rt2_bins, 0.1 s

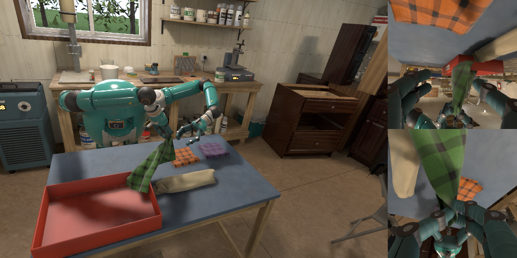R 513 169 198, -17 44 -88, -89 -45 -5, 0, tips 0 -6 143, 12 6 145, -12 7 145. L 469 277 133, 26 -84 -49, 96 29 1, 62, tips 0 39 145, 12 -39 147, -12 -39 147. Base. Camera 1330 -113 689, -79 40 -46, 40 91 11

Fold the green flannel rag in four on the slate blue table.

0 128 128 128 128 128 128 255 128 128 128 128 128 128 128 128 128 134 127 128 129 129 118 146 128 128 128 128 128 128 128 128 128 128 128 128
